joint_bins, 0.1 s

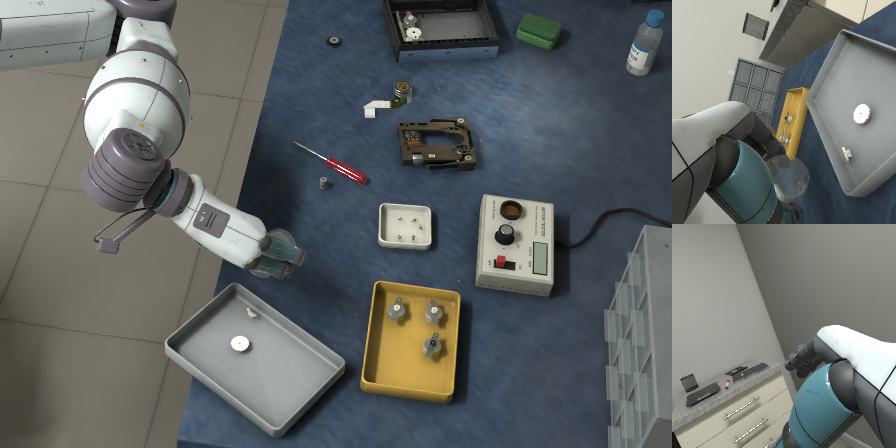R joints 61 32 -1 135 -115 66 -128, 637 -98 267, 13 87 -48, 93 5 35, 119, tips 21 -14 152, 30 130 154, 6 130 155. L joints -13 57 54 139 17 -97 30, 403 689 85, -23 58 -78, -83 -53 -15, 45, tips 23 -23 153, 29 -89 155, 6 -88 154. Torso joints 269. Camera 1332 346 1296, -59 28 -76, 36 93 7

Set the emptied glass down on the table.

128 128 128 128 128 128 128 255 128 128 128 128 128 128 128 128 128 132 119 135 127 136 132 128 65 128 128 128 128 128 128 128 128 128 128
